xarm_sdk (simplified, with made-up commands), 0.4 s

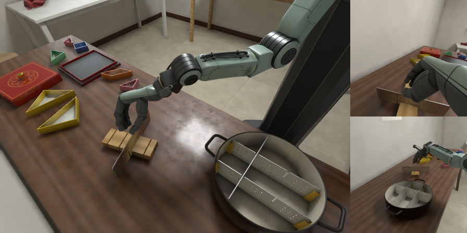R 802 -51 135, 48 25 -84, 63 -76 13, 14, tips 19 40 149, 27 73 150, 5 73 150, -16 73 146. Base. Camera 819 353 596, -28 -60 -75, -89 45 -3
arm.set_servo_cartesian([801.9, -50.8, 135.4, 171.0, -31.9, 44.5])
arm.set_gripper_position(105)
arm.move_thumb(19.2, 39.5, 148.7)
arm.move_index(27.4, 73.2, 150.0)
arm.move_middle(5.5, 72.6, 149.7)
arm.move_ring(-16.4, 72.8, 145.5)
base.move(0.0, 0.0, 0.0)

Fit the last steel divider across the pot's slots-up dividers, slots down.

arm.set_servo_cartesian([801.7, -49.7, 91.0, 171.1, -32.4, 44.5])
arm.set_gripper_position(108)
arm.move_thumb(19.2, 39.6, 148.7)
arm.move_index(27.4, 73.0, 150.0)
arm.move_middle(5.5, 72.9, 149.7)
arm.move_ring(-16.4, 72.9, 145.6)
base.move(0.2, 0.0, 0.0)
